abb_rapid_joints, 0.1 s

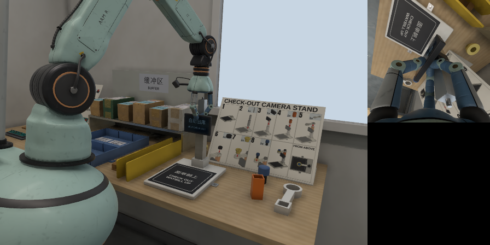R joints 16 18 104 3 52 -19, 433 -129 224, -4 1 -100, 100 1 -4, 6, tips 0 -15 146, 5 7 142, -5 7 142. Torso joints 266. Base. Camera -420 -565 420, 84 49 -23, 51 -86 3
MoveAbsJ [16.4,18.3,103.9,3.0,52.0,-18.8], vmax, fine, tool0;
g_MoveTo 5.9;
Set_thumb [0.0,-15.1,145.6];
Set_index [5.4,7.1,142.3];
Set_middle [-5.4,7.0,142.4];
Set_torso [265.9];
Set_base [0.0,0.0,0.0];

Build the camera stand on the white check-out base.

MoveAbsJ [16.4,18.5,103.9,3.0,51.9,-18.8], vmax, fine, tool0;
g_MoveTo 5.1;
Set_thumb [0.0,4.4,135.6];
Set_index [-10.0,-5.6,129.9];
Set_middle [9.9,-5.6,130.0];
Set_base [-0.1,-0.1,0.0];
